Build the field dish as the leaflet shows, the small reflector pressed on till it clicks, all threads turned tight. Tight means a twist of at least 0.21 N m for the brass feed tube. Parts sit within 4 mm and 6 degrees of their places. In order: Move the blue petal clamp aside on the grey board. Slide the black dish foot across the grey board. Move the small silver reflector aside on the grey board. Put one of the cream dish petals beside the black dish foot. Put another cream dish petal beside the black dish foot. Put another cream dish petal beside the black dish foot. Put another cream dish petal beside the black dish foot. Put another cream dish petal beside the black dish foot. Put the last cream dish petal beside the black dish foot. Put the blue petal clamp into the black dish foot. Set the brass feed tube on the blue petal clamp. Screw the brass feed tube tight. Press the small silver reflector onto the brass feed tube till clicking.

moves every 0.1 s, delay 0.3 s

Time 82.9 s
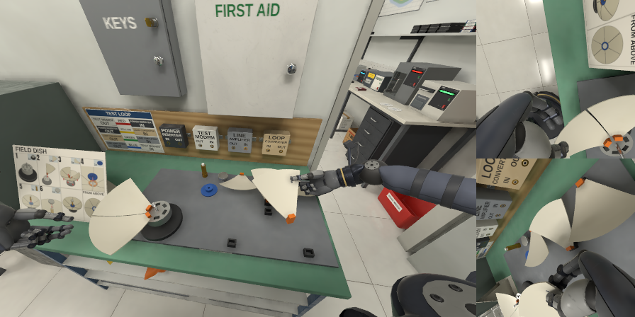C537 R548600351400502496499587548000t515539624i524550625m506552625r490542556l478542551e635554274 L382606310581550530545414524026t515474625i523432626m507433625r490460566l479461560e367570222

R448499514500499500500
R448499513e473516538
R447500512e471511537
R447500511
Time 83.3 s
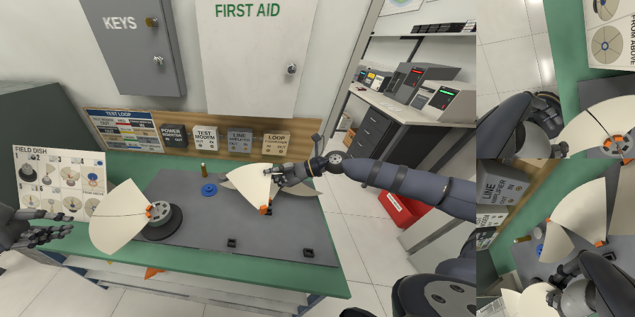C537 R525599359400501490496587550000t515539624i524550625m506552625r490542556l478542551e627566291 L382606310581550530545414524026t515474625i523432626m507433625r490460566l479461560e367570222

R447501510500500500500
R447501511
R447501511
R447501510
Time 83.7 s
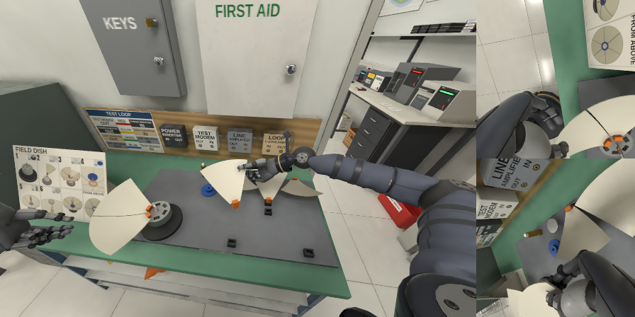C537 R502599364401501489496587550000t515539624i524550625m506552625r490542556l478542551e615572307 L382606310581550530545414524026t515474625i523432626m507433625r490460566l479461560e367570222

R447501509
R447502509
R447502509e452500520
R447503509
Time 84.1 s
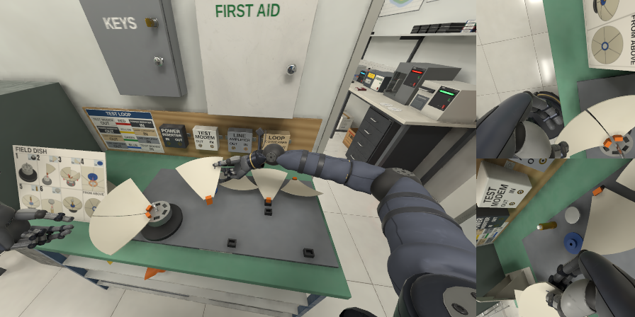C537 R479599368401501489496587550000t515539624i524550625m506552625r490542556l478542551e597575320 L382606310581550530545414524026t515474625i523432626m507433625r490460566l479461560e367570222

R447504509
R448506509
R449508509
R455511508
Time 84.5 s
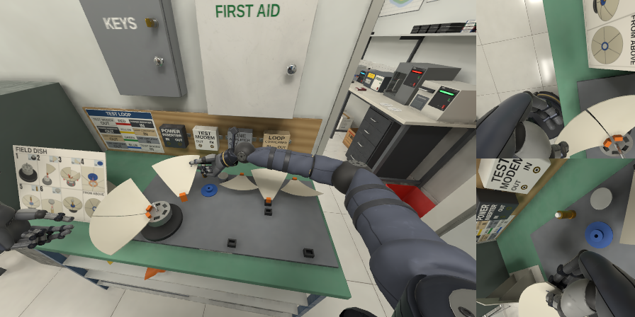C537 R455600372401501489496587550000t515539624i524550625m506552625r490542556l478542551e576577329 L382606310581550530545414524026t515474625i523432626m507433625r490460566l479461560e367570222

R463514507
R476518506
R488518504
R497512502
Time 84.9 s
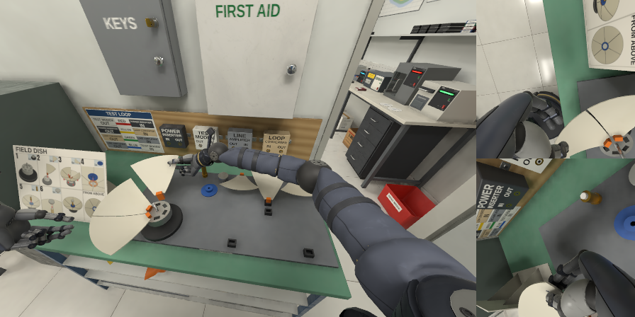C537 R433604375401502489496587550000t515539624i524550625m506552625r490542556l478542551e553579331 L382606310581550530545414524026t515474625i523432626m507433625r490460566l479461560e367570222

Rt504518493i498493497m499490495r500501499l500500499
hold
hold
R501503502
